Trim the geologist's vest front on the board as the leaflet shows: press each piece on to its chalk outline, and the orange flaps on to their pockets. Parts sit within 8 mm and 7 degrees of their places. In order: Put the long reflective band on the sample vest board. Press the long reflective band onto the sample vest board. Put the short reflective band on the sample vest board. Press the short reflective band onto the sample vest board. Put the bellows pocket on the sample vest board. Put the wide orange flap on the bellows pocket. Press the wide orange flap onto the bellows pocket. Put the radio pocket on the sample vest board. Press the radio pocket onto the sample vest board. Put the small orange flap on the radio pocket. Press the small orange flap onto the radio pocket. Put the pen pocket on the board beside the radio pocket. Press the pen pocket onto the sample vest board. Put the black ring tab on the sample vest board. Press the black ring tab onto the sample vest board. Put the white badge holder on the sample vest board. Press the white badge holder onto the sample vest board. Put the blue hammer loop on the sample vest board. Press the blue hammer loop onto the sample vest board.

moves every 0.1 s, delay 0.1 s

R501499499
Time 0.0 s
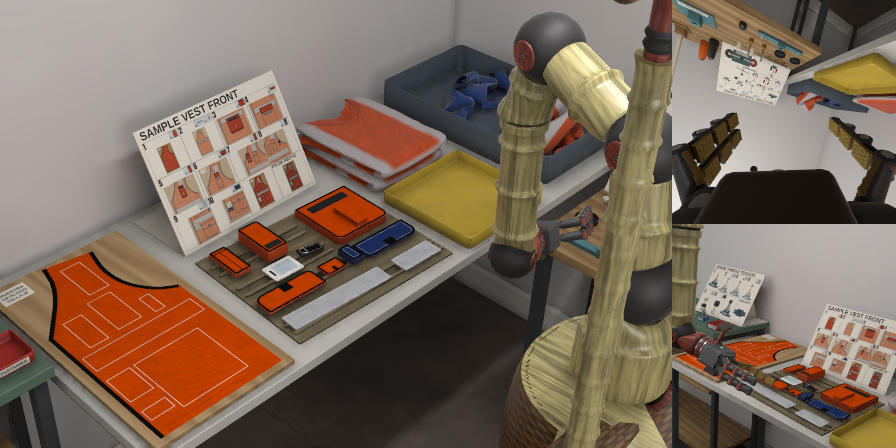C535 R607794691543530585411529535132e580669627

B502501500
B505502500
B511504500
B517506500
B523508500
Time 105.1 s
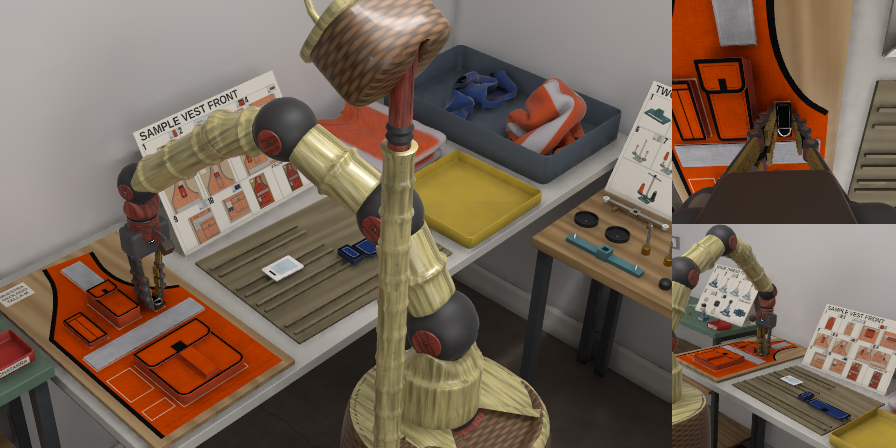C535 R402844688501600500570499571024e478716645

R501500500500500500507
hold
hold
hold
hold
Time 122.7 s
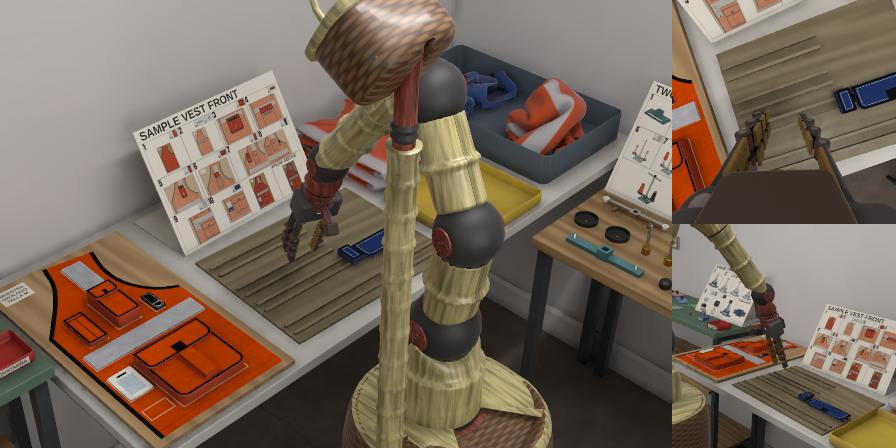C535 R483824707482595527588503547046e535686624

R542509538484487485500
R538509534486489489500
R532508528490492493500
R524507520495494495500
R516505513498496497500
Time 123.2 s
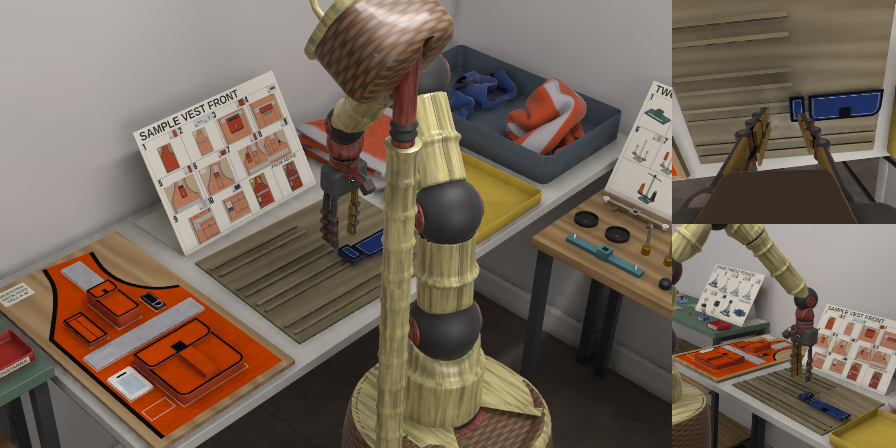C535 R502829725499600502576500565046e531692648

R507502506
hold
hold
hold
hold
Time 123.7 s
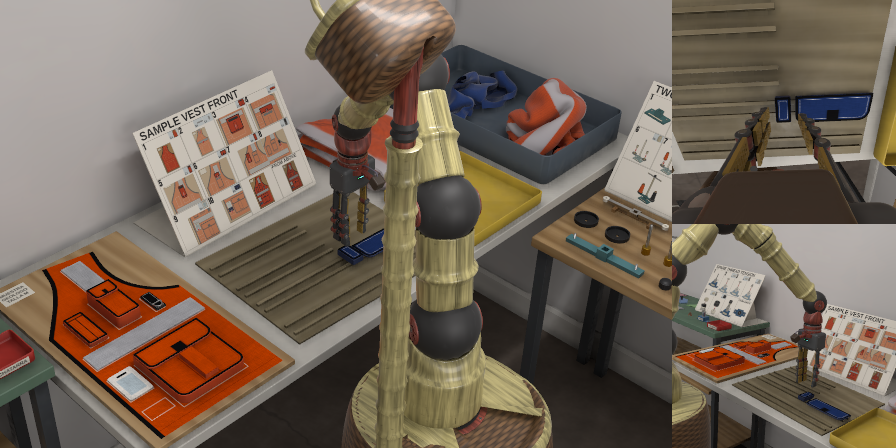C535 R506830729501600500573499568046e531694652

hold
R499498498
hold
hold
hold
R501512500500500501500
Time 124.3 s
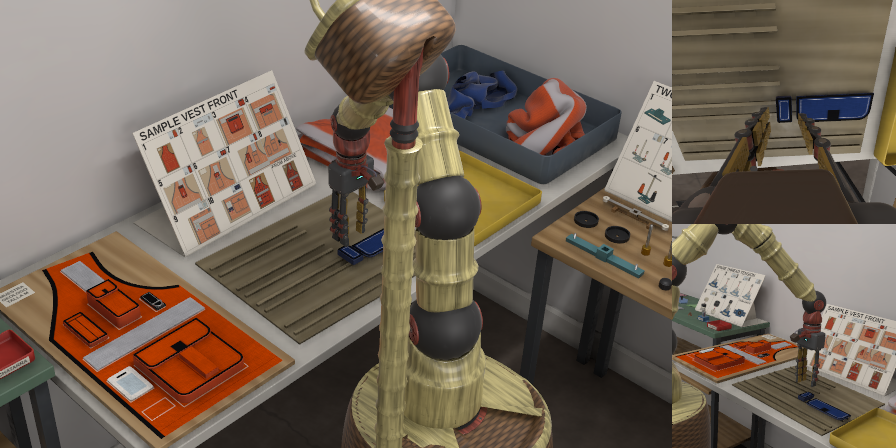C535 R506830729501600500573499568046e531694652

R501525501
R500528500499500501500
R500520500
R500512499
R501507498
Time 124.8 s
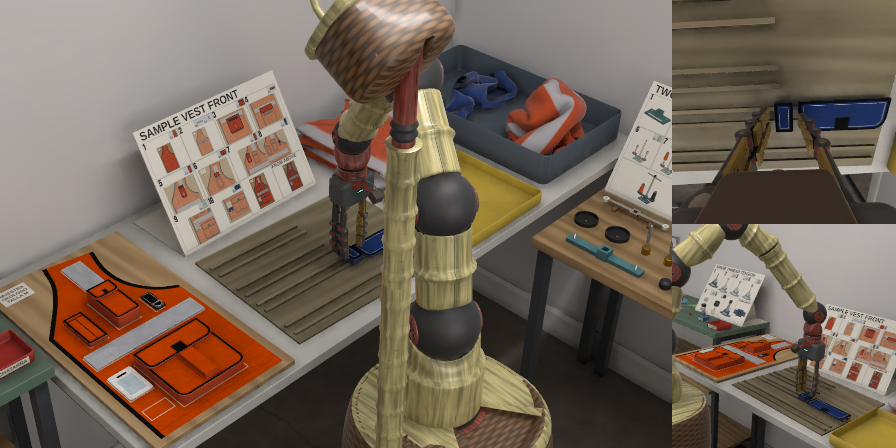C535 R506840729500600499573501568046e530698658

R500503498
R500501499500500500475
hold
hold
hold
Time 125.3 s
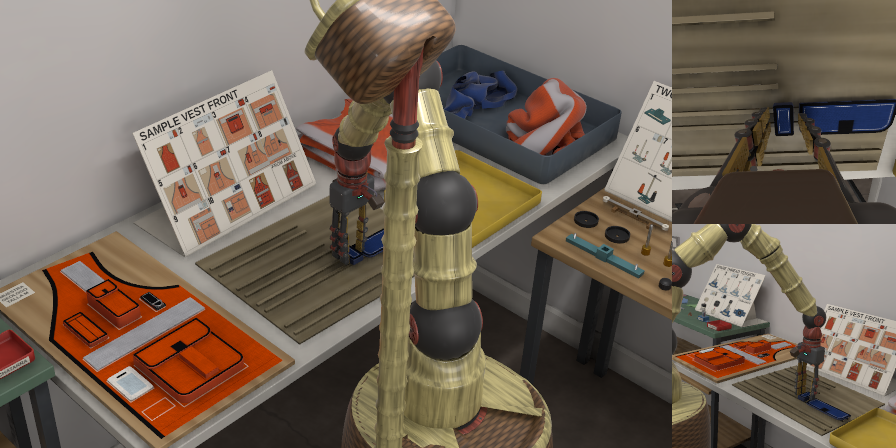C535 R506843729500600499573501568046e529699659

hold
hold
hold
hold
R500497498
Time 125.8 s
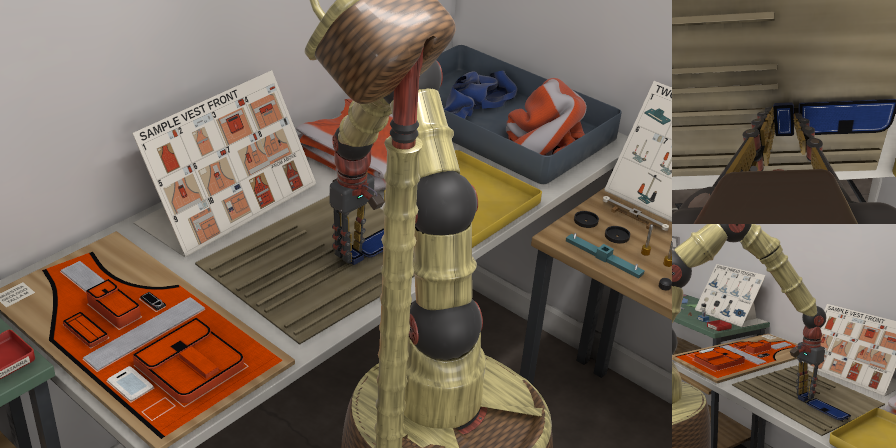C535 R506843729500600499573501568031e529699659

R499489497
R496479494501501500500
R488469484503504501500
R480466473505507503500
R471468463510510506500
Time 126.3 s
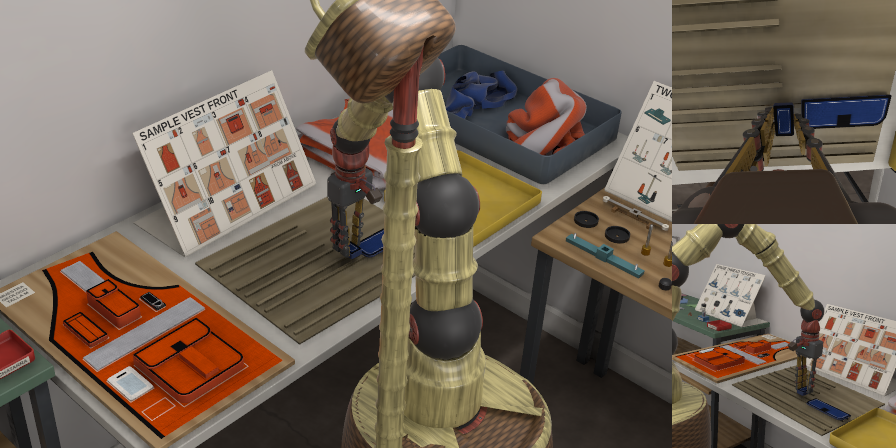C535 R504836727500600501575500566031e530695653

R466474457514513510500
R464480454515515513500
R464484453512515516500
R463488453507516517500
R462491452501517517500
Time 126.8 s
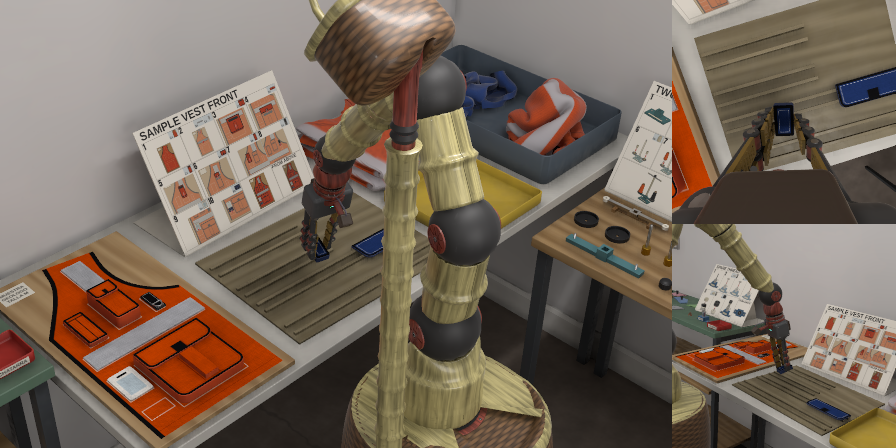C535 R487824705486596526588501547031e537686622

R461493451495518515500
R461495449490518513500
R461497449488518512500
R461498449487518511500
R461499449486519511500
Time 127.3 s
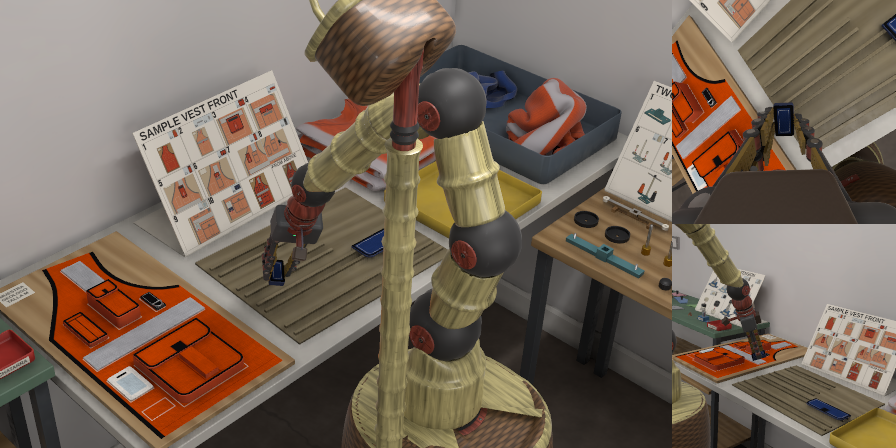C535 R467821680473592527596524515031e542685610

R461500449486519510500
R462501449486519509500
R462502448485518508500
R462503448484518507500
R462504448484517504500
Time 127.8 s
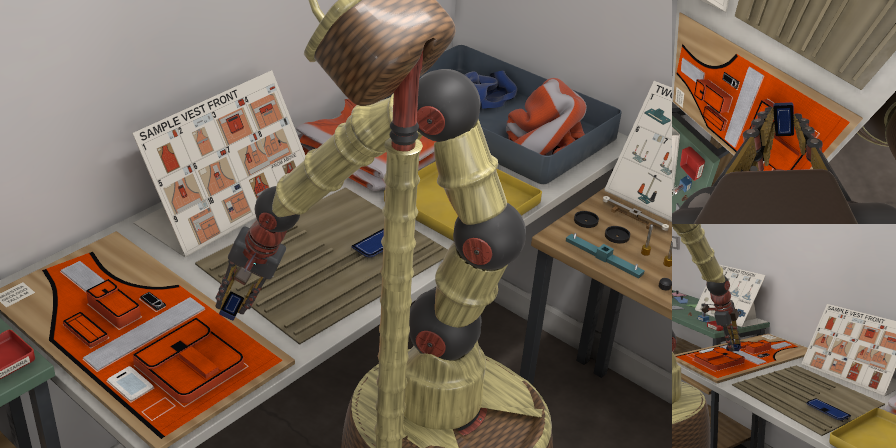C535 R448822654466592518589537475031e539685610

R462506449485517496500
R463507450485516489500
R464509451487515483500
R467510452489514481500
R471510457493512484500
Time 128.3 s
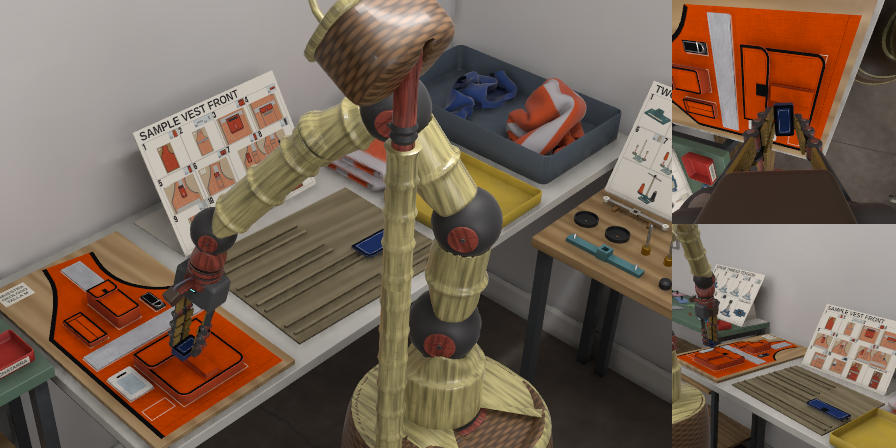C535 R427826626485599504578514439031e512689611

R476509465495509489500
R483507475497506494500
R489505484
R495502492499502500500
R499500497
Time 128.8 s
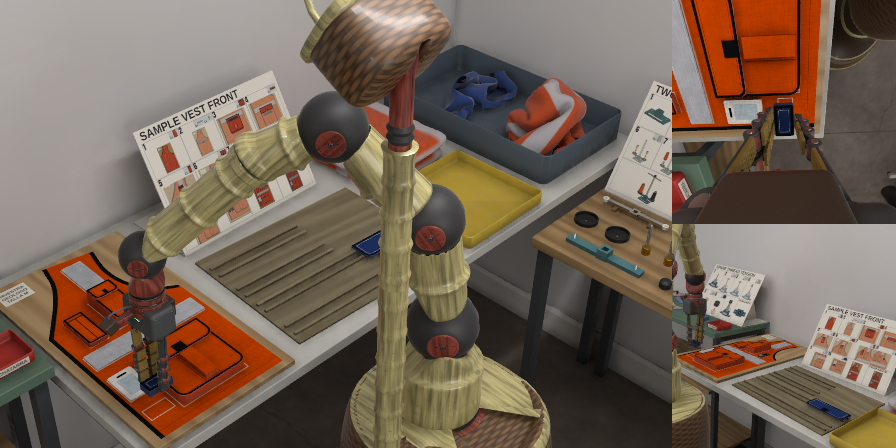C535 R417830612500600500571500430031e498694609

R500498500500500500500
hold
hold
hold
hold
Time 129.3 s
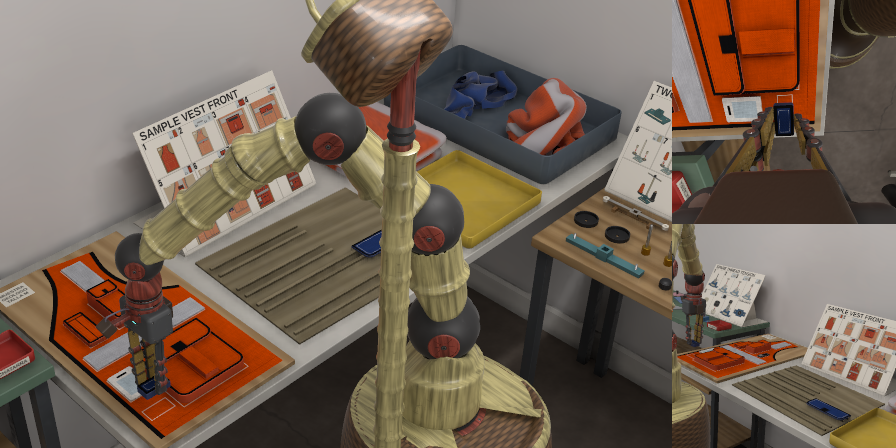C535 R416830611500600499571499429031e497694608

R503498500
R503498501
hold
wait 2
R502511499
R503523499501500499500
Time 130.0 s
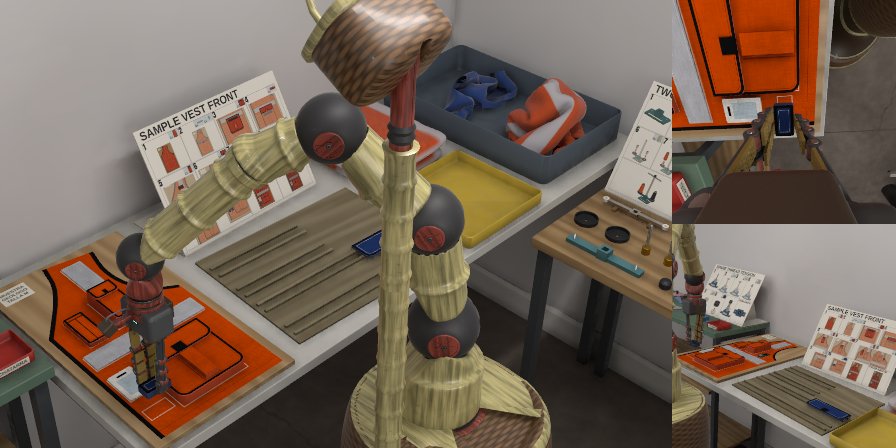C535 R416830611500600499571499429031e498694608

R502526499
R501519499
R502512500
R503507500
R501503500
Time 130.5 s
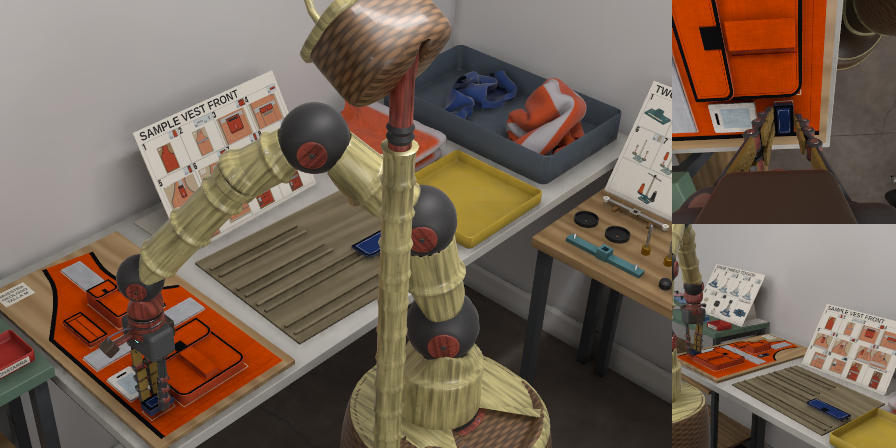C535 R417841611502600500571499429031e491698608

R501501500500500500510
hold
hold
hold
hold
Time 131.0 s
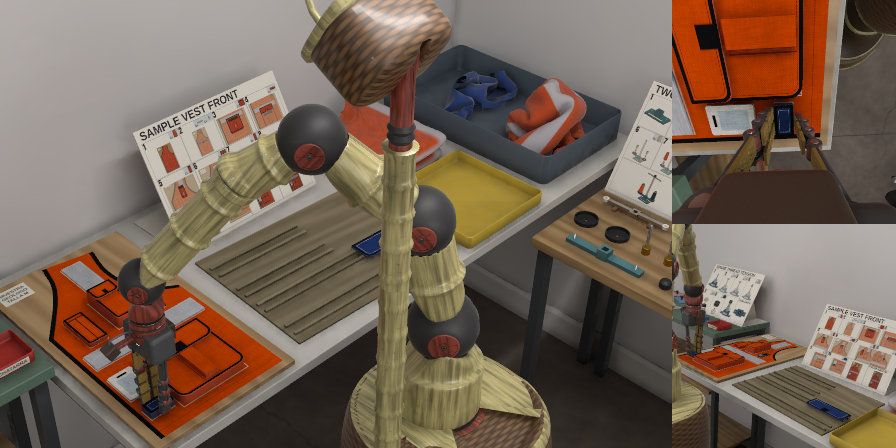C535 R417843611501600500571499429031e491699608

hold
hold
hold
hold
R501494500
R501490500
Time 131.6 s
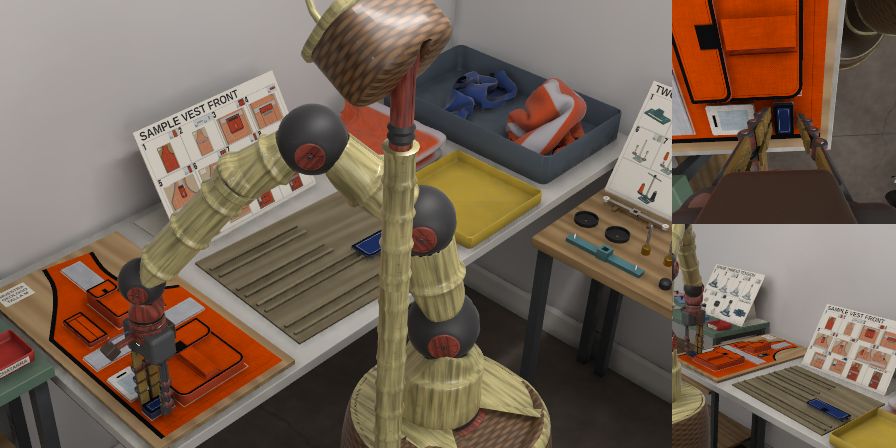C535 R417843611501600500571499429041e491699608

R501490500
hold
hold
R501499500500500500469
hold
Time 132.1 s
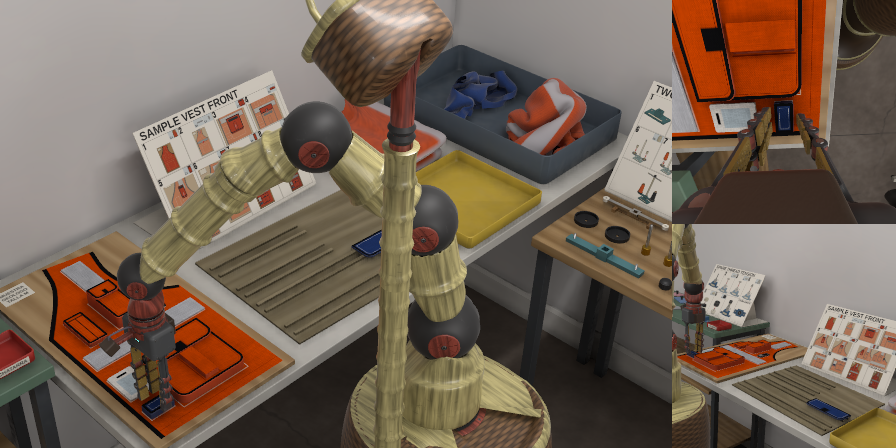C535 R417840611501600500571499429041e492698608

hold
hold
hold
hold
hold
hold
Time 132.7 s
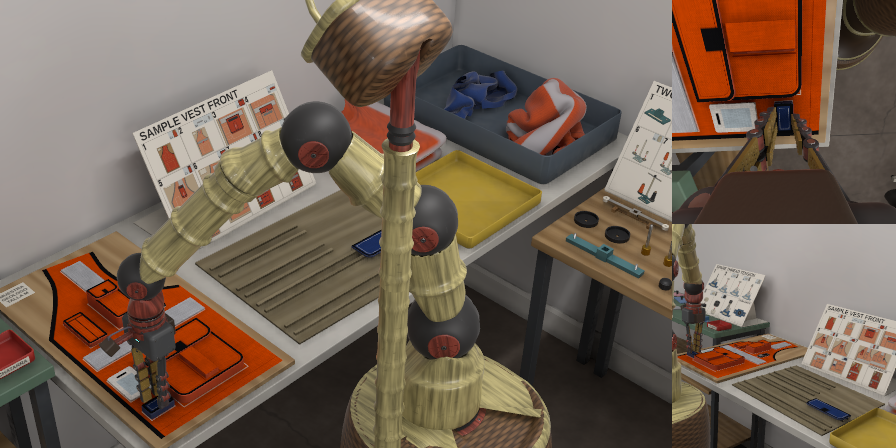C535 R417840611501600500571499429020e492698608

hold
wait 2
R501500499
R501501499
R502501500
hold
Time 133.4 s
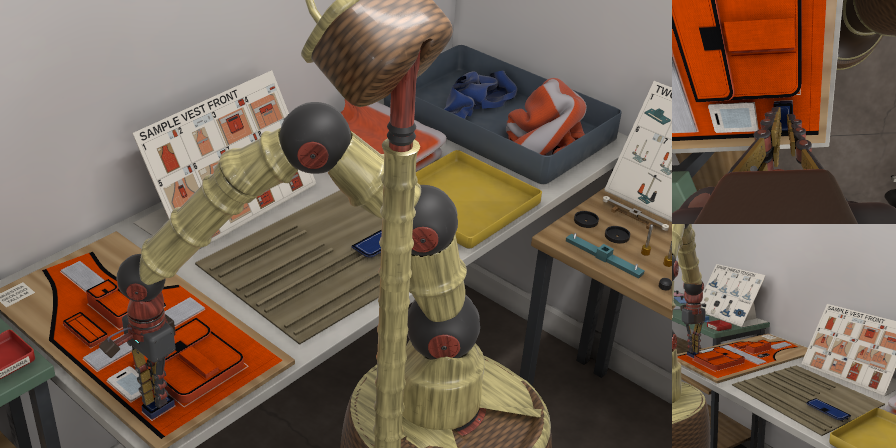C535 R417841611502600500571499429010e492698608

R501499500
R501499500
hold
R501499500
hold
R501500500
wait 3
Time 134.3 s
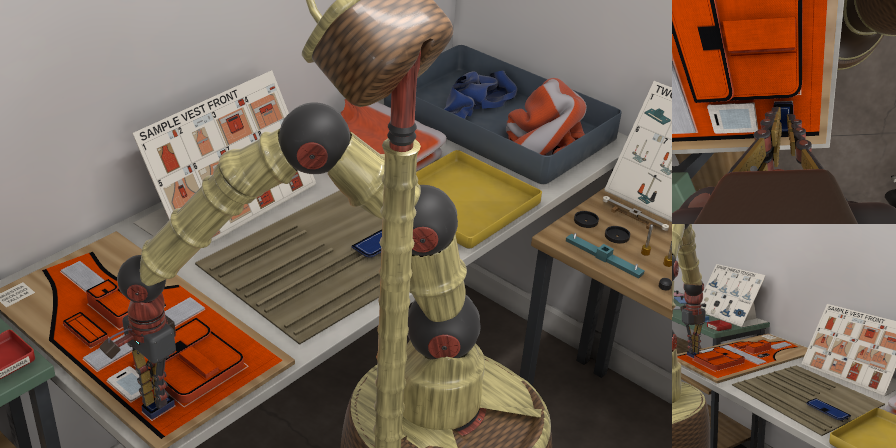C535 R417841611501600500571499429010e491698608

R501495500
R501488500
R500476503500500501500
R500465506500500502540
R497453513502500508540
R493445520503500515540
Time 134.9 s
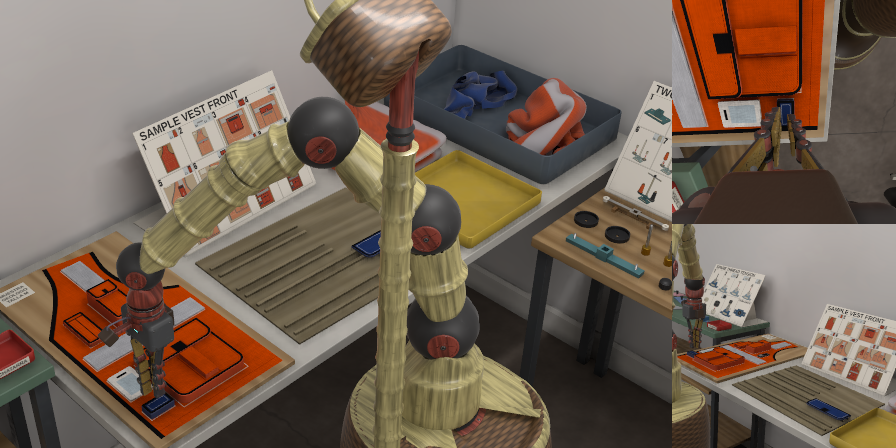C535 R416833612500600500571500429010e496695609

R491442525504500520540
R490446528504499521540
R490456528504500518540
R490466526503500514540
R492481521502500509540
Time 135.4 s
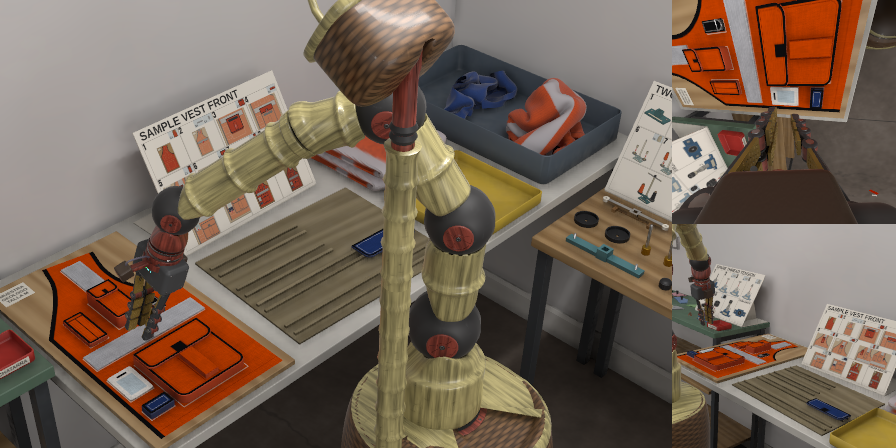C535 R411807625468595506567526430026e521685610

R495492516502500505540
R498498508501500502540
R500498503501500501540
R502498500500501500540
R502498500500500500540
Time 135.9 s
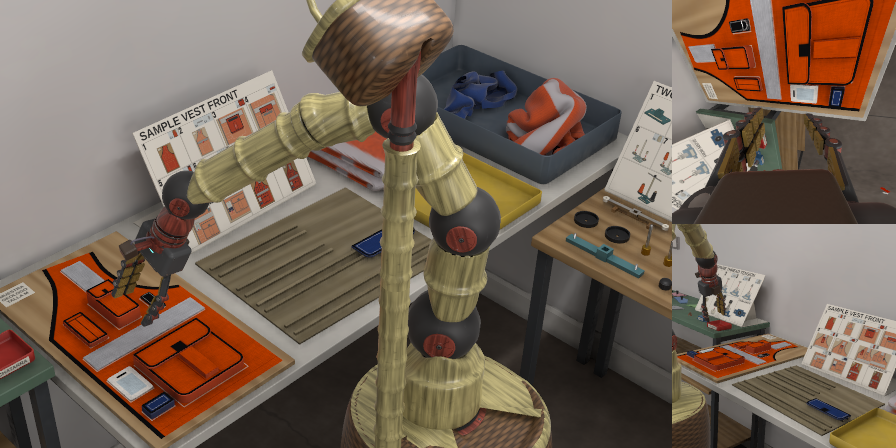C535 R408803632460591507564534431070e524685610

R502498500500500500540
R501498500500500500540
R501498499500500500535
R501498500
hold
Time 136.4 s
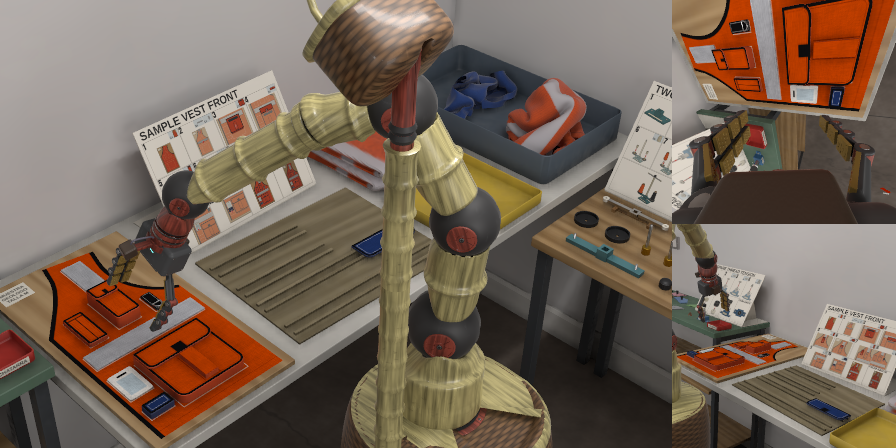C535 R408803632461592507564533431114e524685610

hold
hold
hold
hold
hold
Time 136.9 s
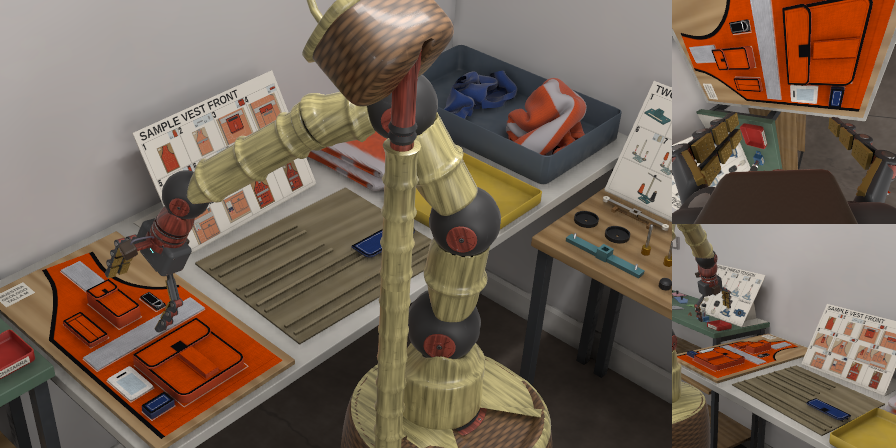C535 R408803632460592507564533431132e524685610

hold
hold
hold
hold
hold
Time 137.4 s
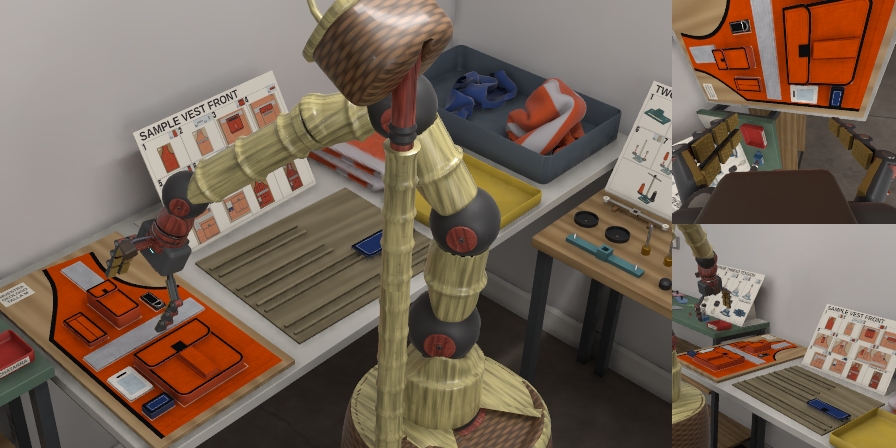C535 R408803632460592507564533431132e524685610

done
